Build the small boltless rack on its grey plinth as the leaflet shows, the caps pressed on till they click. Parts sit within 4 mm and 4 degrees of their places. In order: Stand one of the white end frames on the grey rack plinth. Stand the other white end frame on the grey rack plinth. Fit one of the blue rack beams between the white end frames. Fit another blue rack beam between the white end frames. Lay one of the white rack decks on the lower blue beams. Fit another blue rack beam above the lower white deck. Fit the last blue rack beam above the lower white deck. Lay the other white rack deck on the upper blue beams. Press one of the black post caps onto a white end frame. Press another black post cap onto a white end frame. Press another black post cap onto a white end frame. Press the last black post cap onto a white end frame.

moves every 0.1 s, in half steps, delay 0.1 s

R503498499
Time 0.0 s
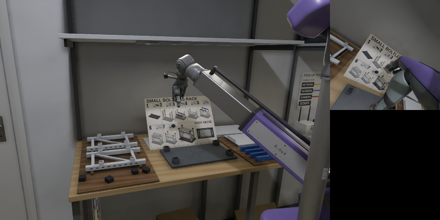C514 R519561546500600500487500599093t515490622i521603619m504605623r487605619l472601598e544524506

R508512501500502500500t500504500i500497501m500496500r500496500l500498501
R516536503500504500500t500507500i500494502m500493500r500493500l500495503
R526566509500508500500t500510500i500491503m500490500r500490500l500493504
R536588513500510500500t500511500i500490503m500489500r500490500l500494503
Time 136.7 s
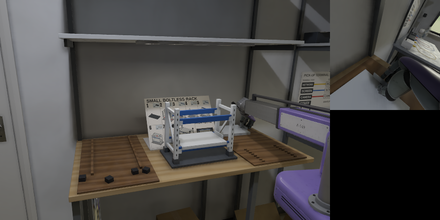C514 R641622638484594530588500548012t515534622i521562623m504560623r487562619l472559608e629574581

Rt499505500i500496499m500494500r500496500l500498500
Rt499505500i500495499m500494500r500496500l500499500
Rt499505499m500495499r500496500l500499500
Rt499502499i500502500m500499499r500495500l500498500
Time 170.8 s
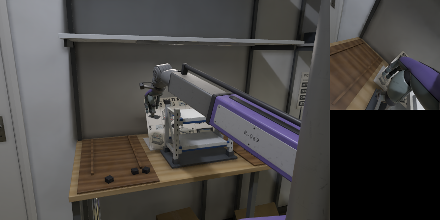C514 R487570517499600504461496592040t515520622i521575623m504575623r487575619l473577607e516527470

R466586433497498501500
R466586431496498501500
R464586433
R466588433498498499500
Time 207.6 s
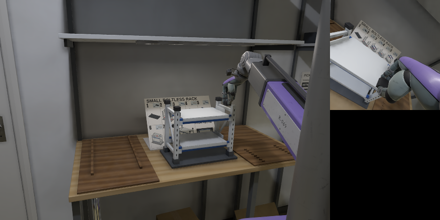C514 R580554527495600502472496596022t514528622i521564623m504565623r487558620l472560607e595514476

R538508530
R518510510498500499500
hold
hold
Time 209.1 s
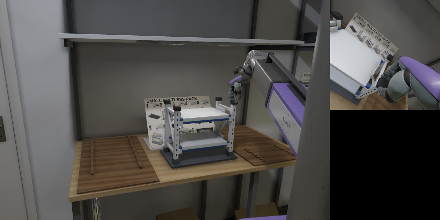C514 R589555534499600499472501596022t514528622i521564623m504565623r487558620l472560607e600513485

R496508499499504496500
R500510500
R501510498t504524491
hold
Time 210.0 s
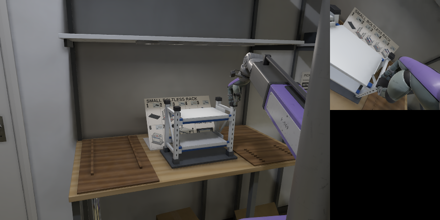C514 R588558534501600499474502596022t515528622i521564623m504565623r487558620l472560607e598516485

R503518499
R503518499
Rt503527489i499484496
Rt503528488
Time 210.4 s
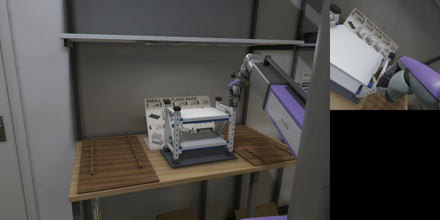C514 R588559534501600499474501596021t515528622i520564623m504565623r487558620l472560607e598516485

R503516499t503529488i499483495m500491497
R503508499
R503500499t504530487i500482495
R503494499
R501490498t504529488
R501490498
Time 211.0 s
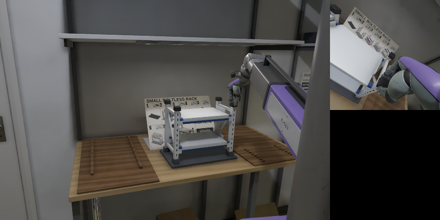C514 R588558534501600498474502596022t515529622i521565623m504566623r487558620l472560607e598515485

Rt503526490i499483496
Rt503523491i499485496m501491497
Rt502521492i499486497m501492497
Rt502520493i499488497
Rt501510497i500494499m500496499
Rt500501500i501500500m499500500
Rt500500499i500501500m499501500r500501500l500501500
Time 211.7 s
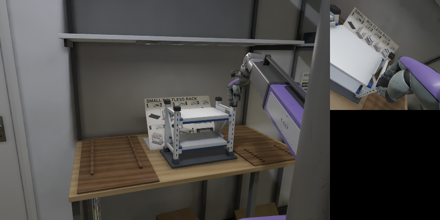C514 R588558534501600498474502596023t515528622i521565623m504566623r487558620l472560607e598515485

Rt500500499m500501500
Ri500501500m500501500r500502500l500502500
Rt500499500i500501500m500501500r500502500l500502500
Rt500496500i500505500m500505500r500506500l500506500
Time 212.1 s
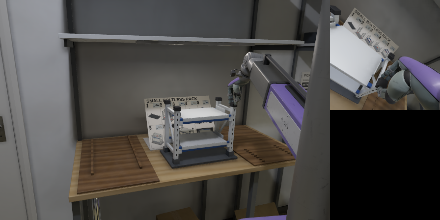C514 R588557534501600498474502596026t515526622i521567623m504568624r487559620l472561607e598515485

Rt500493500i500507500m500507500r500511500l500511500
Rt500495500r500512500
Rt500498500i500503500m500502499r500509500l501506500
Rt500501500
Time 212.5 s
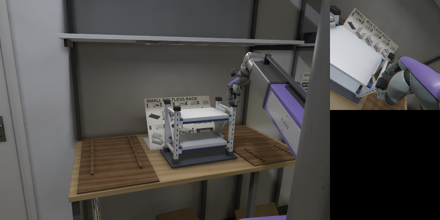C514 R588557534501600498474502596038t515521622i521573623m504574624r487569620l472570608e598515485

hold
R501488496l500501500
R502472494t500501500l500501500
R507462479t500498500i500502500m500502500r500503500l500504500
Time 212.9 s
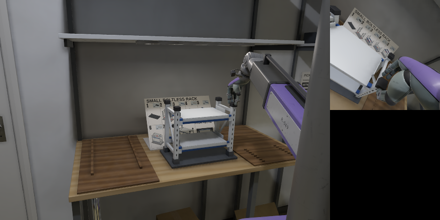C514 R588556534501600498474502596037t515521622i521573623m504574623r487573620l473573608e598513485

R517464451t500494500i500506500m500506500r500506500l500507499
R524472424t500491500i500509500m500509500r500509500l500510498
R527480408t500489500i500511500m500511500r500511500l500510498
R528484406t500488500i500511499m500511500r500512500l500511497
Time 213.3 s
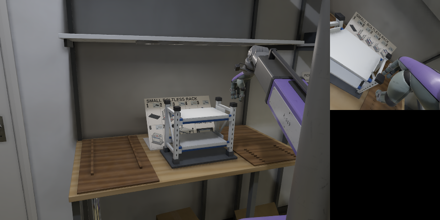C514 R592550523501600499474501596050t515515622i521580623m504580623r487580620l473581607e602508472

R527484408t500488500i500511499m500511500r500512500l499511496
R525486422t500490500i500509498m500509500r500510499
R518490443l500505498
R512494466
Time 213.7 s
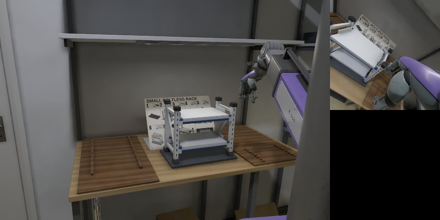C514 R597547506501600499474501596076t515502622i521593622m504593623r487594619l472593603e606507457

R505498485
hold
hold
hold
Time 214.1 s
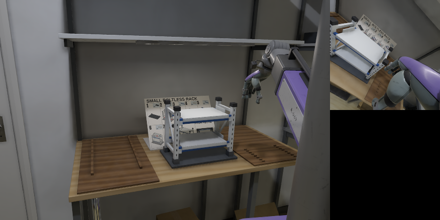C514 R598546503501600499474502596079t515500622i521595622m504594623r487596619l472594602e606507455

R501498498
hold
hold
hold
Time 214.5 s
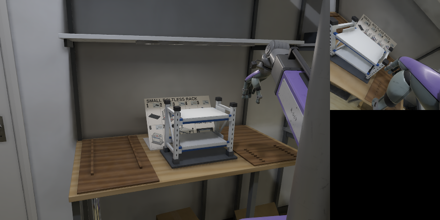C514 R598546503501600498474502596079t515500622i521595622m504594623r487596619l472594602e606507456

hold
hold
hold
hold
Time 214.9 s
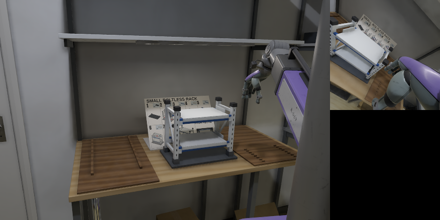C514 R598546503501600498474502596079t515500622i521595622m504594623r487596619l472594602e606507456

done
